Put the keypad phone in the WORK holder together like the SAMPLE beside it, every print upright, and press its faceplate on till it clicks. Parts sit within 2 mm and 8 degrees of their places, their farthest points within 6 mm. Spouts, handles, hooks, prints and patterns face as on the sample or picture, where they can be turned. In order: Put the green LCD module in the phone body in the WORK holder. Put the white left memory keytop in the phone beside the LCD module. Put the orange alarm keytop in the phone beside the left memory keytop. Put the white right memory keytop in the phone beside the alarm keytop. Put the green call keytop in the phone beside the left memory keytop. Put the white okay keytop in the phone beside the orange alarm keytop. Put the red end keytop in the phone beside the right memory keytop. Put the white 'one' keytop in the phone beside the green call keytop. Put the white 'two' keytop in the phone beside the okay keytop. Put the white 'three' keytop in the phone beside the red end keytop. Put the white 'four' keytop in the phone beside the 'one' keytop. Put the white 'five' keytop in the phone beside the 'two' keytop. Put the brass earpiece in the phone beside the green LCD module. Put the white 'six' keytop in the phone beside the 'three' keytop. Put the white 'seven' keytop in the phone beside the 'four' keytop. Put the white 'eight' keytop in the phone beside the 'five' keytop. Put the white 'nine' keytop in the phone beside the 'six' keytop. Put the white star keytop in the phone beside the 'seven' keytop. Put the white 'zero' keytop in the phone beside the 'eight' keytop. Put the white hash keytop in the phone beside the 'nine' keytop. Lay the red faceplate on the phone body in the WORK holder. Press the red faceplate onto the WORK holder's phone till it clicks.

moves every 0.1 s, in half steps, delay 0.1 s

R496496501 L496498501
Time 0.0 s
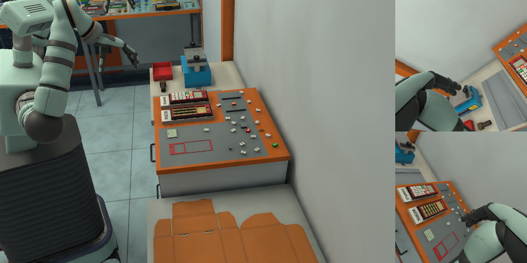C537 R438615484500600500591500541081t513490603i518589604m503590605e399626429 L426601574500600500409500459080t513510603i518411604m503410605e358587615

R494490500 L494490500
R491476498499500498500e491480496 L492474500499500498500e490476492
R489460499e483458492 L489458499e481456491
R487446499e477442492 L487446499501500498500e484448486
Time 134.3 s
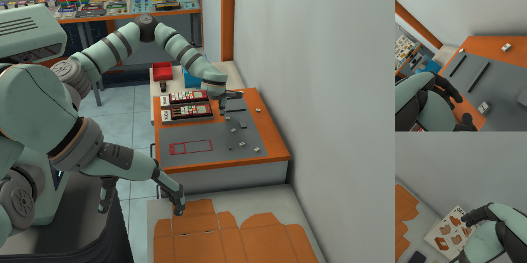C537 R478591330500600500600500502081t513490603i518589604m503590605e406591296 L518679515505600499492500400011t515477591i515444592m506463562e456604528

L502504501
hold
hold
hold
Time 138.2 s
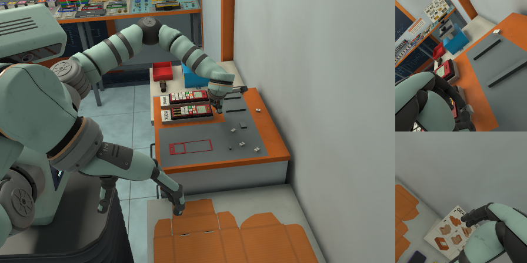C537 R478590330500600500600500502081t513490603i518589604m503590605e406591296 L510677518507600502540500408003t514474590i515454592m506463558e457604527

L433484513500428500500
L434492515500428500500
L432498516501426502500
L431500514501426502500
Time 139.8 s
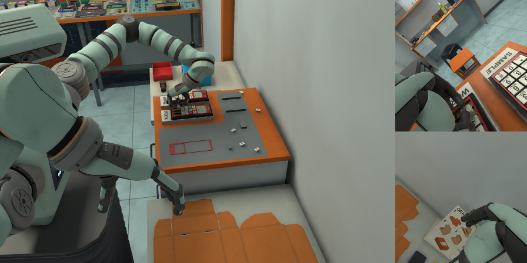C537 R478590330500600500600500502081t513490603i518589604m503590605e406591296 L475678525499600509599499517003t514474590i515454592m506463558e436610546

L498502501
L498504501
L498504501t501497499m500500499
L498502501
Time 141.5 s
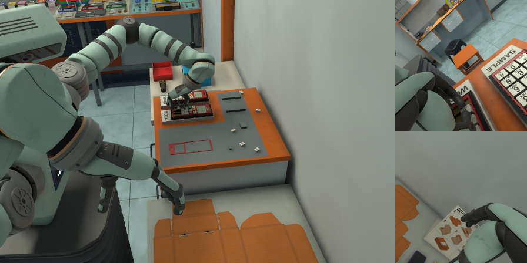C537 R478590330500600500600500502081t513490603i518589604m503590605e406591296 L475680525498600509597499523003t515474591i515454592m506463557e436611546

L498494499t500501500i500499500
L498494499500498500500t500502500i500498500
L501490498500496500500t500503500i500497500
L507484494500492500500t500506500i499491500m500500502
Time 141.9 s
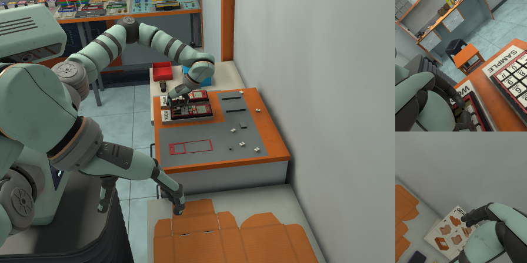C537 R478590330500600500600500502081t513490603i518589604m503590605e406591296 L475679525498600509597500524005t515475591i515453592m506463557e436611546

L520476482500478500500t500503500m500500503
L533472469498462499500t499500500m499500504
L548478456498446499500t500498500
L561488449500436500500
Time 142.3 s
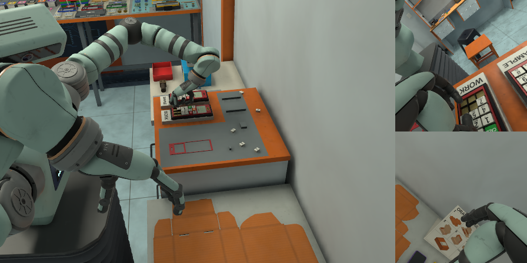C537 R478590330500600500600500502081t513490603i518589604m503590605e406591296 L481674519497600508590499544011t514478591i515445592m505463561e438611545

L566496443500430500500m500500501
L567498441498428499500
L568498443497428497500
L566498443499428496500
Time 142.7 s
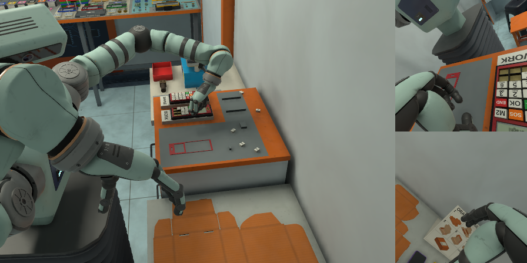C537 R478590330500600500600500502081t513490603i518589604m503590605e406591296 L496674507493600505555500583011t515477591i515444592m505463562e446617541

L565498441499426496500
L567496441499426496500
L567498441499428496500
L567502441499428496500e513512488
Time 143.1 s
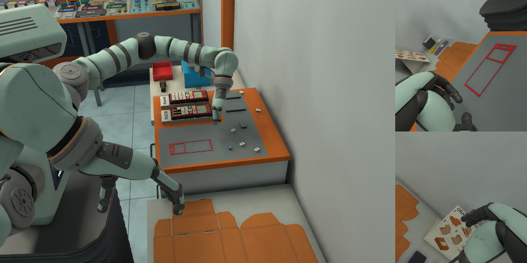C537 R478590330500600500600500502081t513490603i518589604m503590605e406591296 L512674494492600501503499600011t515477591i515444592m505463562e449622539

L565510441499428496500e517508485
L564516446501430496500e520512480
L554522453501440496500e523514477
L540526463499454496500
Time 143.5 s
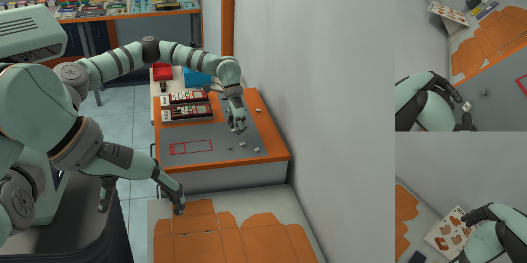C537 R478590330500600500600500502081t513490603i518589604m503590605e406591296 L526677482494600498452499588011t515477591i515444592m505463562e454625535

L525522477499472496500
L511512489501486496500
hold
L498498501
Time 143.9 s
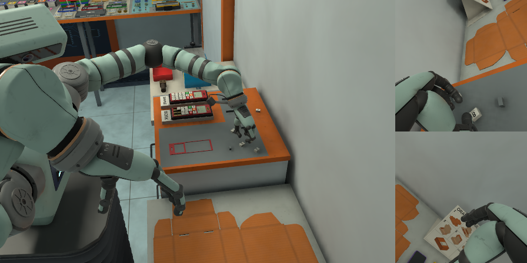C537 R478590330500600500600500502081t513490603i518589604m503590605e406591296 L531681477496600497437500578011t515477591i515444592m505463562e456627532

hold
hold
L498504501
L496512501
L496514501
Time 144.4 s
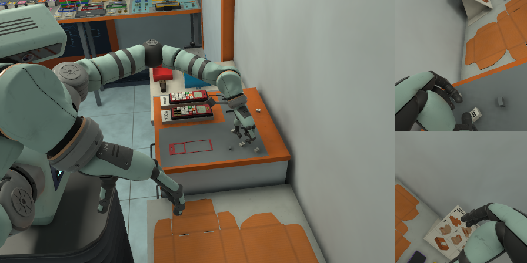C537 R478590330500600500600500502081t513490603i518589604m503590605e406591296 L532682477496600497437500578011t515477591i515444592m505463562e456627532

L496514501
L498512501
L498508501
hold
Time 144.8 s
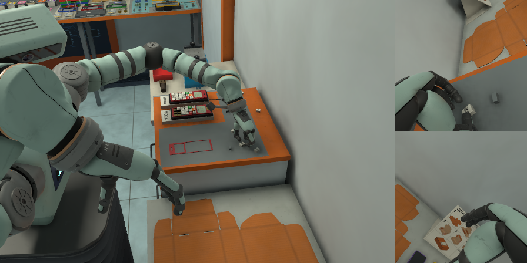C537 R478590330500600500600500502081t513490603i518589604m503590605e406591296 L531685477496600497437500578011t515477591i515444592m505463562e456629532

hold
L498498501
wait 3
Lt500495500i501506500
hold
hold
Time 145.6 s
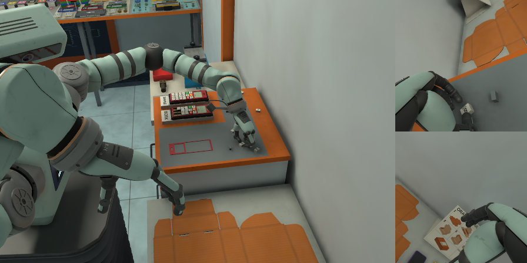C537 R478590330500600500600500502081t513490603i518589604m503590605e406591296 L531686477496600497437500578009t515476591i515445592m505463562e456629532

Li500506500
Li500506500
Lt500499500i501506500
Lt500501499i500502498
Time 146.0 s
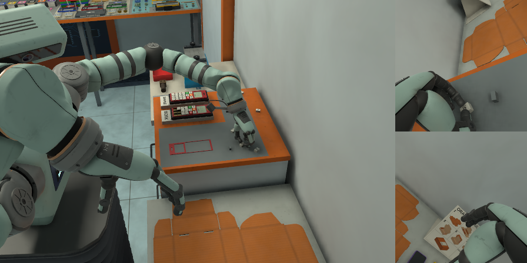C537 R478590330500600500600500502081t513490603i518589604m503590605e406591296 L531686477496600497437500578002t515472591i515452593m505463562e456629532

Lt500500499m500500498
L497496503m500500497
L493492504500504500500t501496499i501503499
L482484511500516500500m500500497
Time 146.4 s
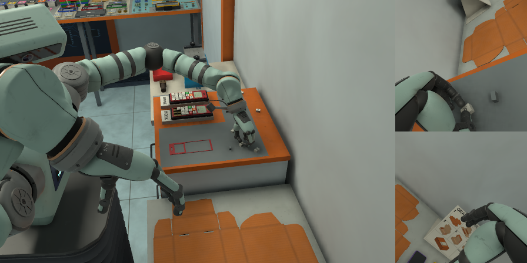C537 R478590330500600500600500502081t513490603i518589604m503590605e406591296 L531686477496600497437500578003t514474590i516453591m505463560e456629532

L469470523500532500500
L453460535500548500500t500497499i500503499
L442454546499562502500
L433458551499572502500
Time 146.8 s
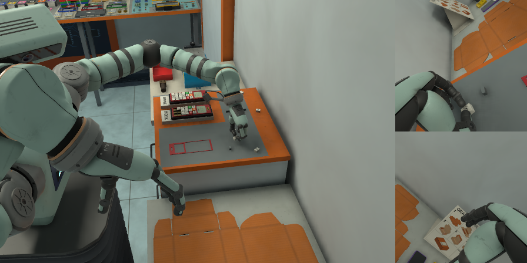C537 R478590330500600500600500502081t513490603i518589604m503590605e406591296 L525681482496600498456500590002t515473591i516453592m505463558e453627535

L431468551499574502500
L431478553501574504500
L431488553501576504500
L429494552501576504500
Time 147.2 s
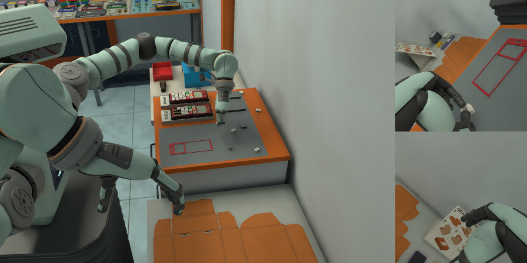C537 R478590330500600500600500502081t513490603i518589604m503590605e406591296 L511674493494600501509500600002t515473591i515453592m505463557e450622538

L429496552501574504500
L429498554501576504500
L429498554502576501500
L431498551502574501500
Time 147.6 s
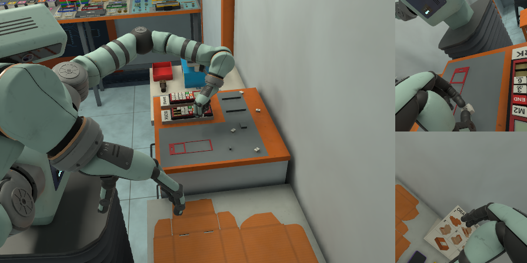C537 R478590330500600500600500502081t513490603i518589604m503590605e406591296 L496674505494600504562500579002t515473591i515453592m505463557e447617540

L431500551503574503500
L436506546503568503500
L446514539502556501500
L462516529502540501500
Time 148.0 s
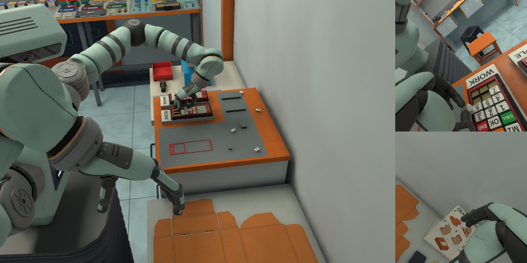C537 R478590330500600500600500502081t513490603i518589604m503590605e406591296 L481675516497600508593500536002t515473591i515453592m505463557e441611543

L477512516502522501500
L489506507501510502500
hold
hold
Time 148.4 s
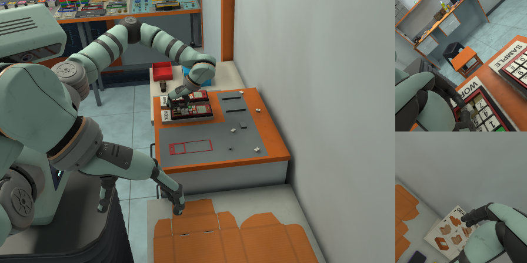C537 R478590330500600500600500502081t513490603i518589604m503590605e406591296 L476678520498600509599500516002t515473591i515453592m505463557e438610545

hold
L498498501500498500500
L498500501500496500500
L498502501
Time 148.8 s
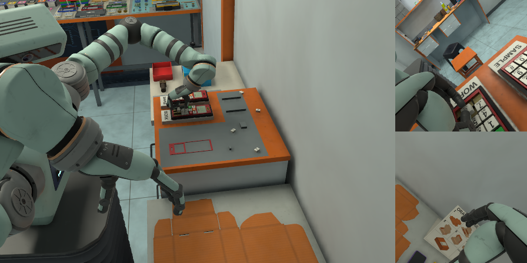C537 R478590330500600500600500502081t513490603i518589604m503590605e406591296 L476678520498600509599501517002t515473591i515453592m505463557e439610545

L498504501
hold
L498502501
L498502501
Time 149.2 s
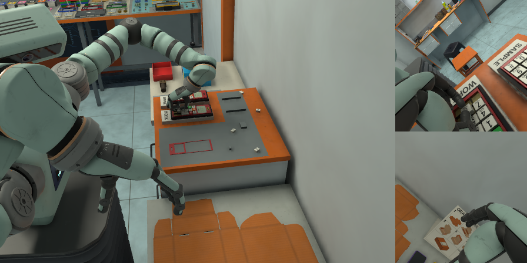C537 R478590330500600500600500502081t513490603i518589604m503590605e406591296 L476679520498600509598501518002t515473591i515453592m505463557e439611545

L498502501
hold
hold
hold
Lt500498499i500502499
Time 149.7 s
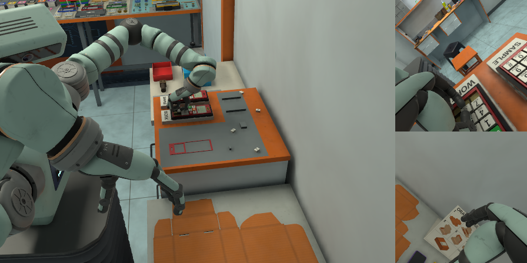C537 R478590330500600500600500502081t513490603i518589604m503590605e406591296 L476680520498600509598501518002t515473591i515453592m505463557e439611545

L498494501t500501500i500501500
Li500499500
L498494499t500502500i500498500
L501490498500496500500t500503500i499495500m500500501
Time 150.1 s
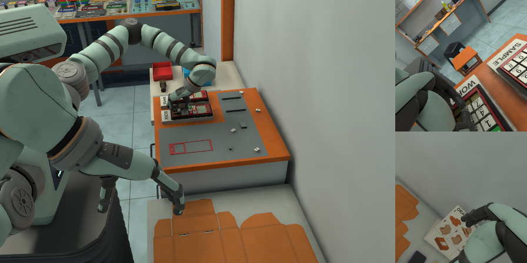C537 R478590330500600500600500502081t513490603i518589604m503590605e406591296 L476679520498600509598501518003t514474591i515453592m505463557e439611545

L508484492500490500500t500506500i499491499m500500502
L525476479499474498500t500503500
L545470465499456498500t500501500m500500502
L560478453500442500500t500499500m500500503
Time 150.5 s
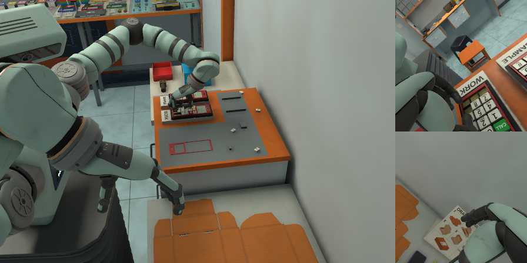C537 R478590330500600500600500502081t513490603i518589604m503590605e406591296 L481675517497600508595500532012t514478591i515445591m505463559e440611544

L572490444498432499500
L577496440498426499500
L579498440499424498500m500500501
L579498440499422496500e529526478
